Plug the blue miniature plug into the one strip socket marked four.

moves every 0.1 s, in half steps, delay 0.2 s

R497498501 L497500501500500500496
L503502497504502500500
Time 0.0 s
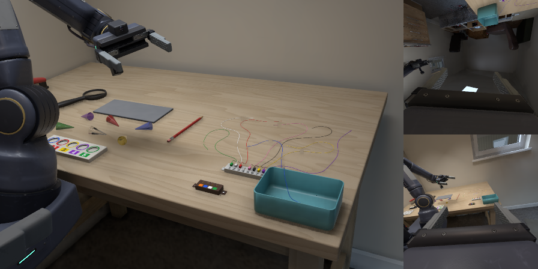C527 R450541318543516589589510455110e364497301 L466549449559514420581487557110e389489457

L512508492509504499490
L523516486516506498500
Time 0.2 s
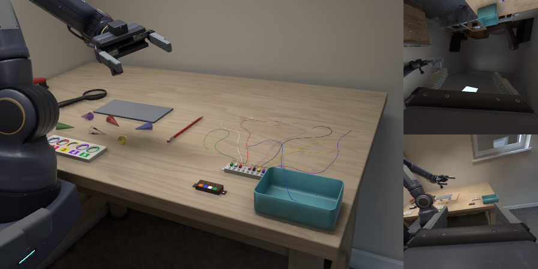C527 R450541318543516589589510455110e364497301 L467550449558516420581486556110e389489457

R500500500 L532522481523508496482
L538526476527510498500
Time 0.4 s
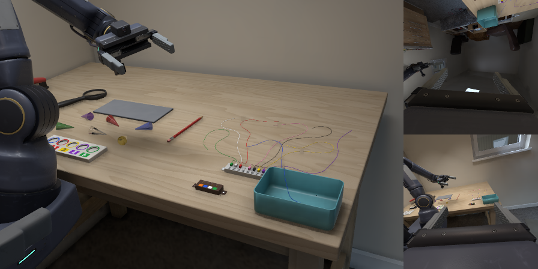C527 R450541318543516589589510455110e364497301 L470552447556521420583481553094e390489457

L540530475531510498492
L541532474533510498500
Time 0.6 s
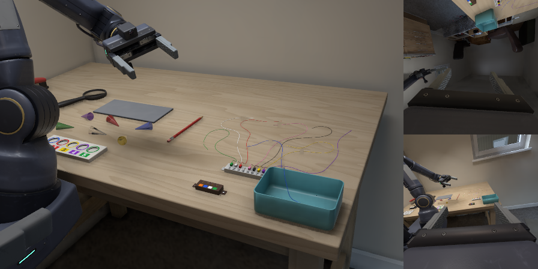C527 R450541318543516589589510455110e364497301 L473554445554527420584477549092e392488457

L541530474531510498492
L544530472531510498500
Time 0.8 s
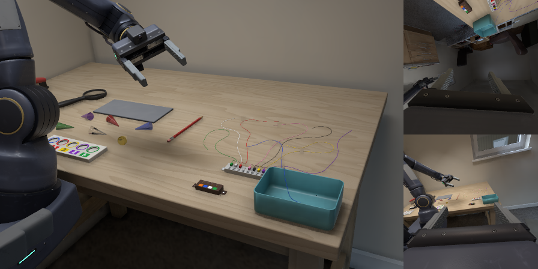C527 R450541318543516589589510455110e364497301 L478558442551536422586470542084e394488458

L544530472532510496492
L543530474532512496500
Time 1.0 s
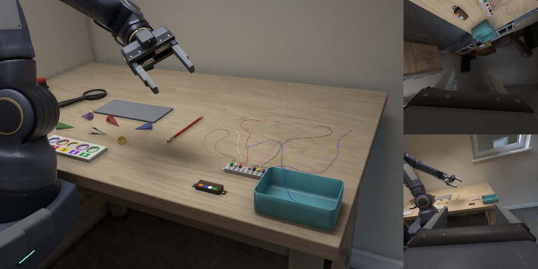C527 R450541318543516589589510455110e364497301 L484562438547547426587464533070e397488458

L543530474531512498492
L544530472533510498500
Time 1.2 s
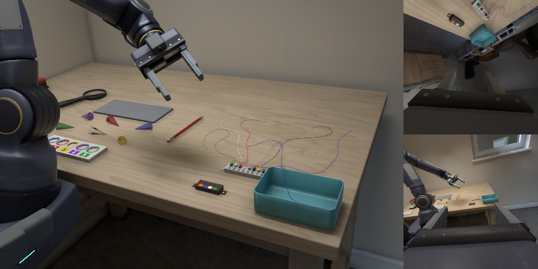C527 R450541318543516589589510455110e364497301 L488565436545553428588460526068e401488458

L542530472534510496492
L541528474532510496500
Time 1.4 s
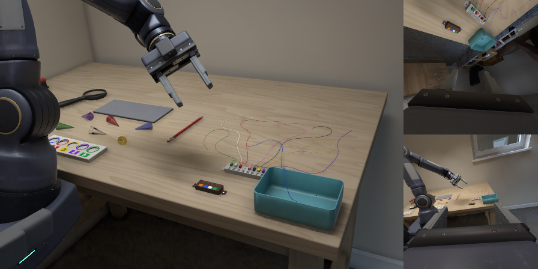C527 R450541318543516589589510455110e364497301 L494569432542563435589456515054e405488458

L544528472531512498492
L544528472531510498500
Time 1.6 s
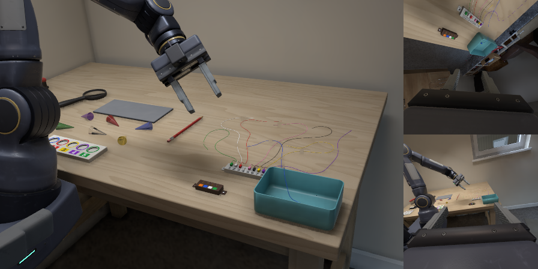C527 R450541318543516589589510455110e364497301 L498572429541569440589454508052e409488458

L541528474531510498492
L541528474532510496500
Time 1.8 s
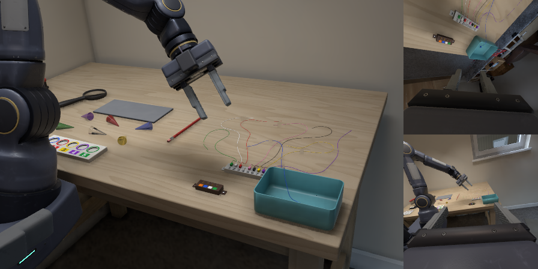C527 R450541318543516589589510455110e364497301 L503575426539575447588453498044e414488456

L544530471532512496494
L545530469531512498500
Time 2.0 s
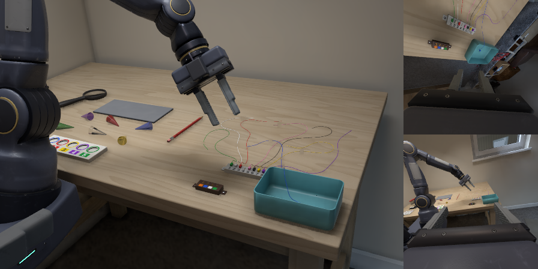C527 R450541318543516589589510455110e364497301 L507578423538581455588453489036e420488455

L547530469531510498497
L550532467532510496500
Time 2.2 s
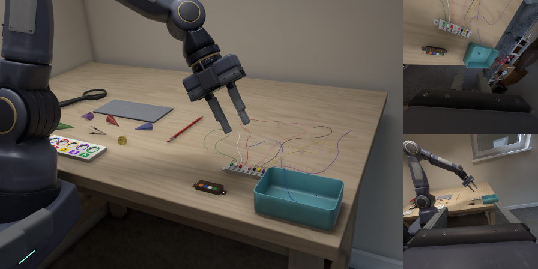C527 R450541318543516589589510455110e364497301 L513582420536585463586454479030e426489453

L554536464532512496500
L554538464532512496500
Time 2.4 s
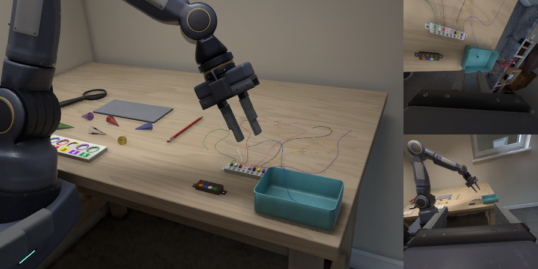C527 R450541318543516589589510455110e364497301 L518585416536589472585456471027e433490449

L551536465529510497497
L542526472523508496500
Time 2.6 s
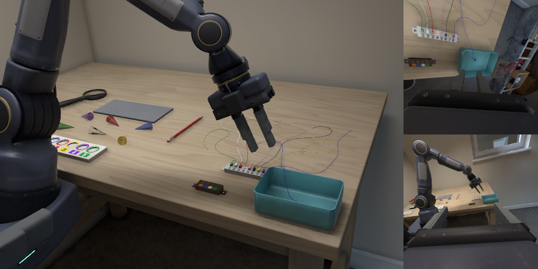C527 R450542318543516589589510455110e364497301 L526591411536592483582460459024e441493442

L529518482516506498500
L515510489510502497500
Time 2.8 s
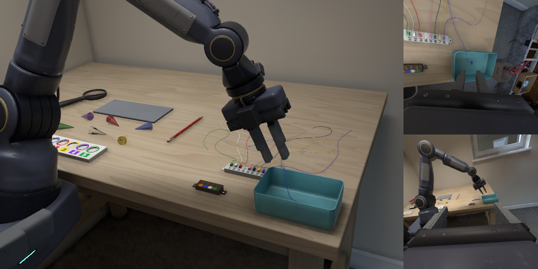C527 R450542318543516589589510455110e364497301 L530593408536592488581462455024e446495435

L506506496505500498500
L503500499
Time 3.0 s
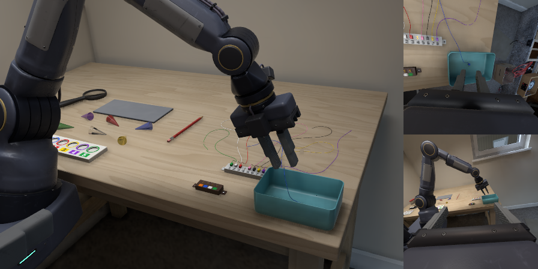C527 R450541318543516589589510455110e364497301 L532595407537593492580464453024e448496432

L500500500
hold
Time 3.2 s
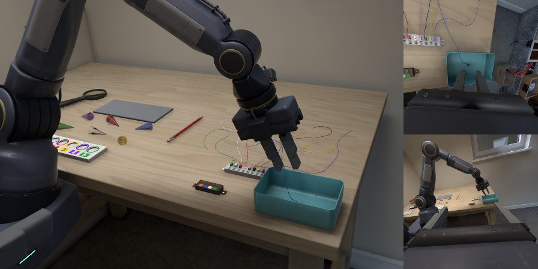C527 R450541318543516589589510455110e364497301 L532595407537593492580464452024e449496431

hold
hold
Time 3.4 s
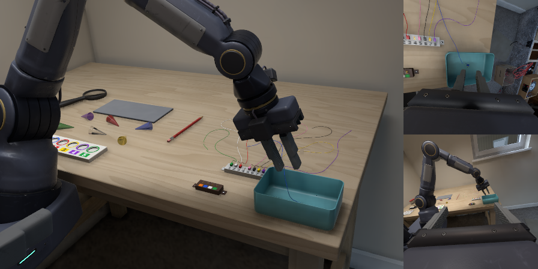C527 R450541318543516589589510455110e364497301 L532595407537593492580464452024e449496431

hold
hold
L497496503
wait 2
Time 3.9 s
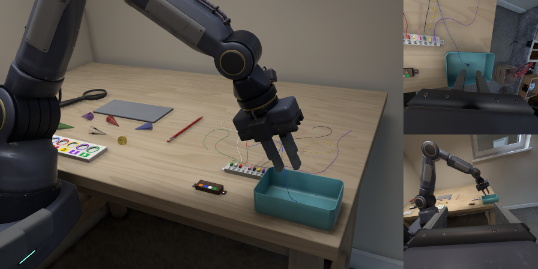C527 R450541318543516589589510455110e364497301 L532595407537593492580464452024e449496431

hold
L502508501507500505500
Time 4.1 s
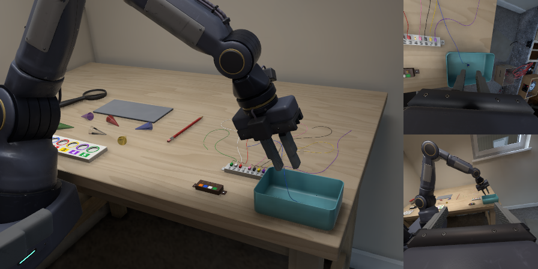C527 R450541318543516589589510455110e364497301 L532595407537593492580464452024e449496431

L506516500514498508496
L509526499521496511500
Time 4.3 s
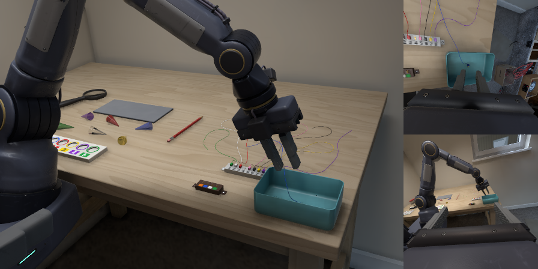C527 R450541318543516589589510455110e364497301 L532596407536593494581466452024e449496430

L511532500525496512494
L513536501526494515500
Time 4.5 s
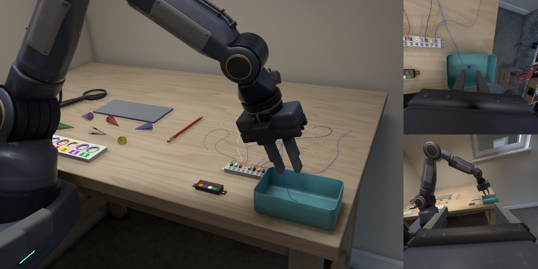C527 R450541318543516589589510455110e364497301 L534599407531595504583475450024e452499425

L513536501526494515500
L510532502525496512500
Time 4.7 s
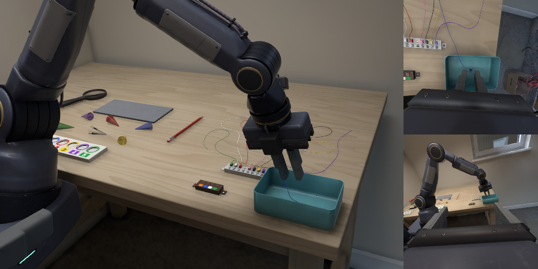C527 R450541318543516589589510455110e364497301 L535603407525596514585485450018e457503419

L509528499523496512497
L506518500516496509500
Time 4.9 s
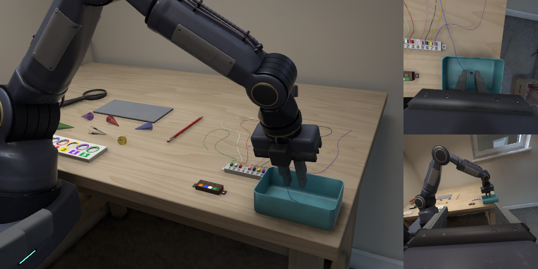C527 R450541318543516589589510455110e364497301 L536606407521595521586492450018e460507413

L502512501509498504500
L499504502
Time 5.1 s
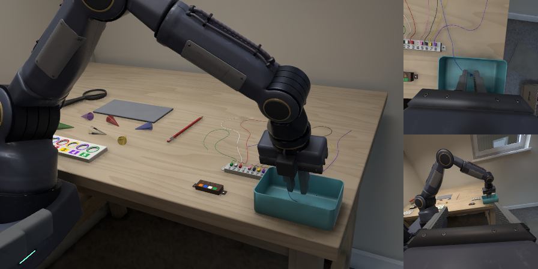C527 R450542318543516589589510455110e364497301 L537609407517594528587499451015e463511409

L500500500
L500498500500500500500
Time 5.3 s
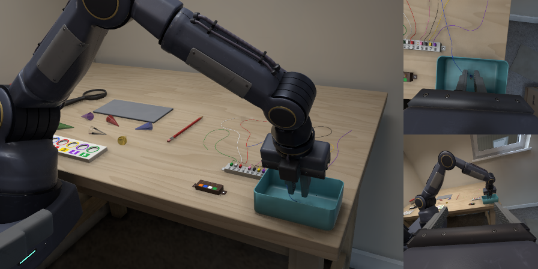C527 R450541318543516589589510455110e364497301 L537610407517594530587500451015e463512408

hold
hold
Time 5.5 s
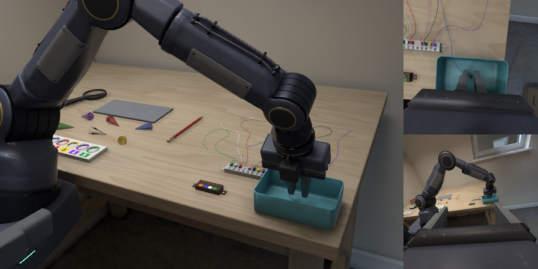C527 R450541318543516589589510455110e364497301 L537610407517594530587500451015e464512408

L500510500
L501520498
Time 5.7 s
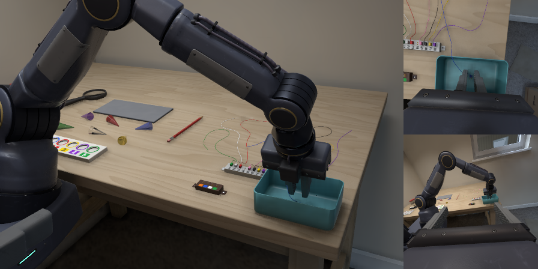C527 R450541318543516589589510455110e364497301 L537610407517594530587500452015e464512408

L501518498
L501512498
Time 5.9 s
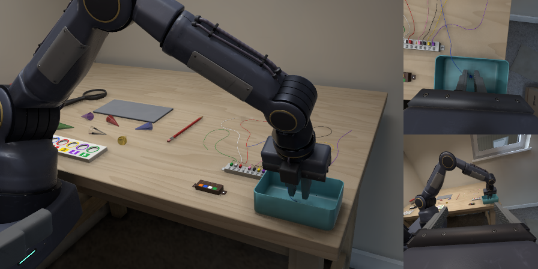C527 R450541318543516589589510455110e364497301 L538612406517594530587500452015e465514407

hold
hold
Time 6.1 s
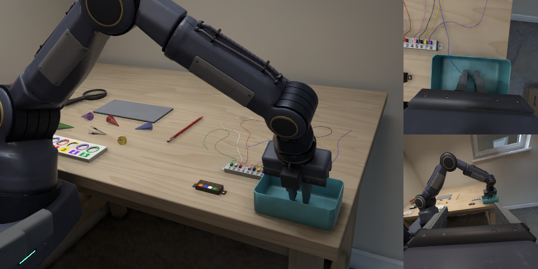C527 R450541318543516589589510455110e364497301 L538614406517594530587500451015e465515406

L497498501500500500493
hold
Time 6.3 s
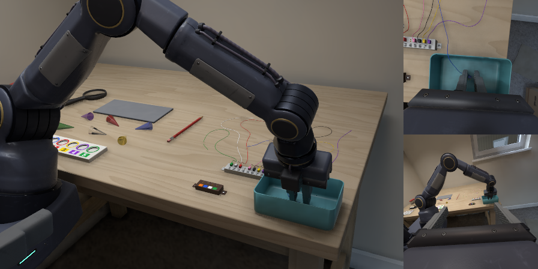C527 R450541318543516589589510455110e364497301 L538614406517594530587500452015e465515406

hold
hold
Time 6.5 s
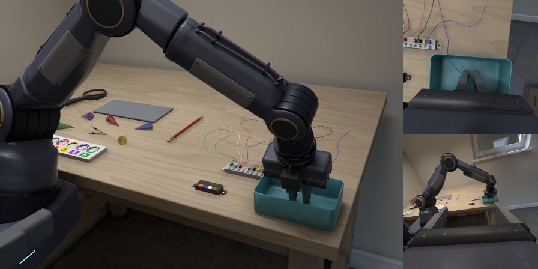C527 R450541318543516589589510455110e364497301 L538614406517594530587500452015e465515406

hold
hold
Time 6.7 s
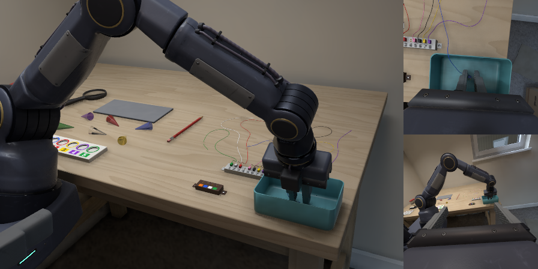C527 R450541318543516589589510455110e364497301 L538614406517594530587500452008e465515406

L499500502
L499502502
L499506502
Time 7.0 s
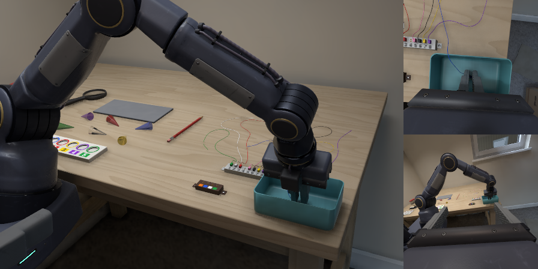C527 R450541318543516589589510455110e364497301 L538614406517594530587500452008e465515406

L499508502
L497510501
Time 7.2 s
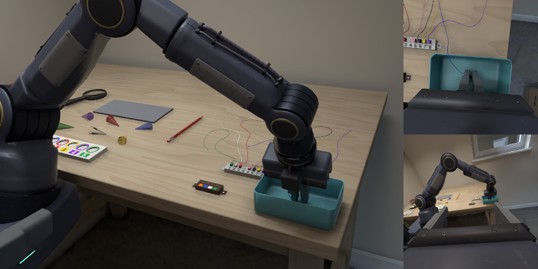C527 R450541318543516589589510455110e364497301 L538614406517594530587500451008e465515406

hold
hold
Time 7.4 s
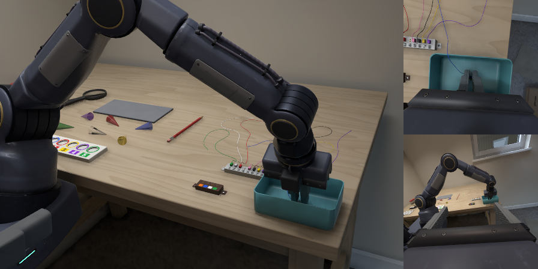C527 R450541318543516589589510455110e364497301 L538614406517594530587500452008e465515406

L497486503500508500500
L496464505500516500500
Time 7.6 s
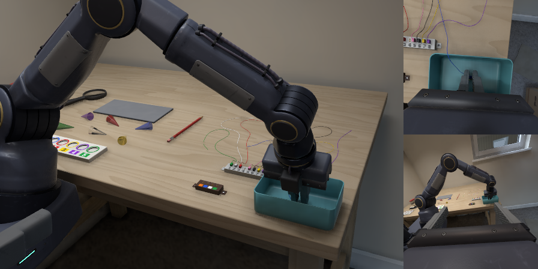C527 R450541318543516589589510455110e364497301 L538614406517594530587500452008e465515406

L497434507499524497500
L494418510502530496500
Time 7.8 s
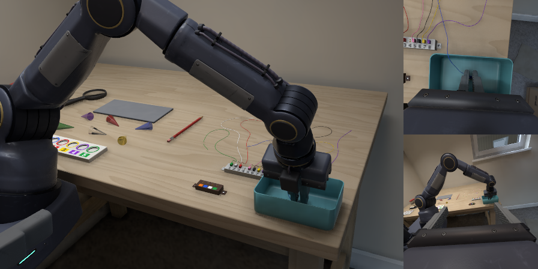C527 R450542318543516589589510455110e364497301 L538612406518594529585500448008e464513408

L490430515502534496500
L487454521502536496500
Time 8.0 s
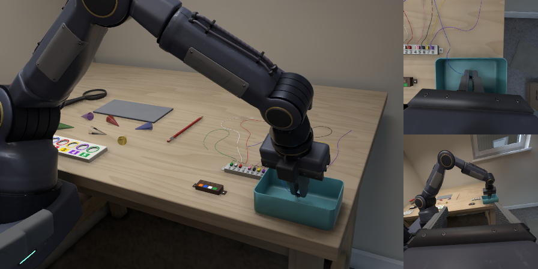C527 R450541318543516589589510455110e364497301 L538605407522594527580499440008e459507412

L486478524502536496500
L483490526502536496500
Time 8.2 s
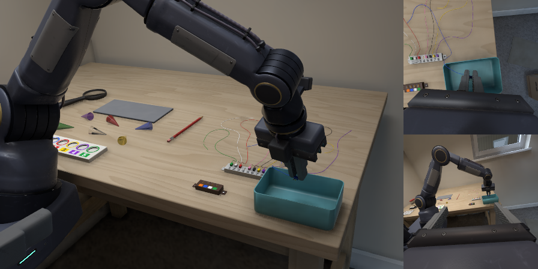C527 R450541318543516589589510455110e364497301 L536598409526593525571498430008e456502416

L483496526501536498500
L482496527501536498500
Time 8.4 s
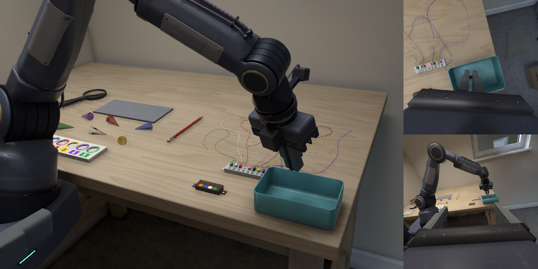C527 R450541318543516589589510455110e364497301 L535596412531593521561498421008e453499421

L482498529502536496500
L481498527500536496500
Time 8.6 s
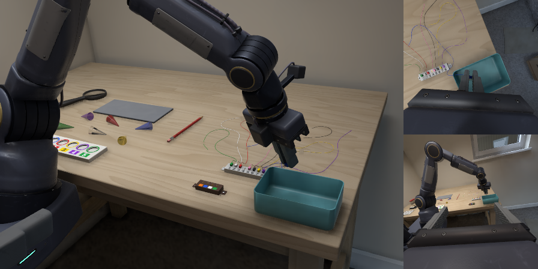C527 R450541318543516589589510455110e364497301 L533596415535592516546498411008e451497426

L481496527500536496500
L481496527502536496500
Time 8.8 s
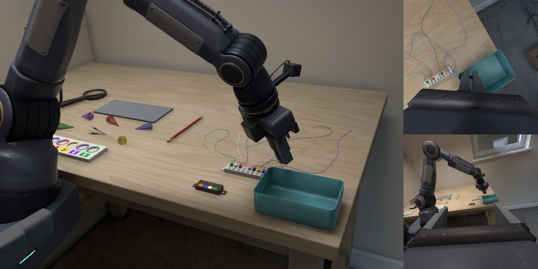C527 R450541318543516589589510455110e364497301 L531596417538592512537497407008e448496431

L481496525502534496500
L481498527501534498500
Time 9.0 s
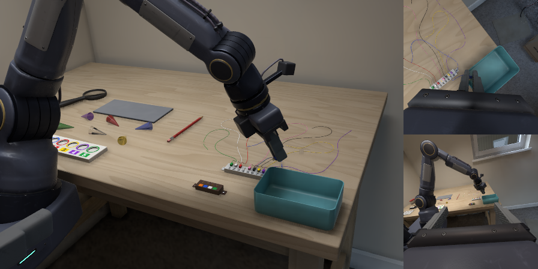C527 R450541318543516589589510455110e364497301 L529596420541591507523497403008e445494436

L480500528501536498500
L480504528499538497500
